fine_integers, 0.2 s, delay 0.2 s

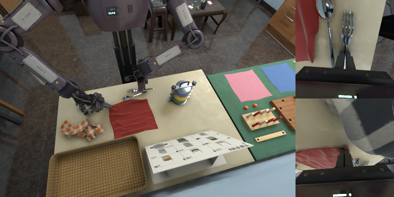R 356 -186 21, 0 57 -82, -100 0 -1, 1. L 269 52 14, 0 0 -100, -99 10 1, 7. Base. Camera 827 -47 844, -49 13 -86, 24 97 1
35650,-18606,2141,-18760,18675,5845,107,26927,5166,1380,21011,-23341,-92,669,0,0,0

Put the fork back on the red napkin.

35642,-18611,2144,-18755,18676,5840,0,26911,5248,3377,21019,-23349,21,0,5,-2,0
